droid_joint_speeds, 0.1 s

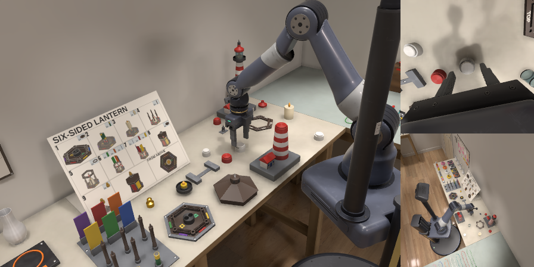R joints -34 43 89 0 48 10, 437 260 48, 0 0 -100, 41 -91 0, 61. Torso joints 526. Base. Camera -595 733 772, 82 -25 -52, -34 -94 -8

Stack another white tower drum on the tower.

[0.02, 0.15, 0.03, 0.00, -0.19, -0.02, 0.45, 0.000, 0.000, 0.000, 0.00]
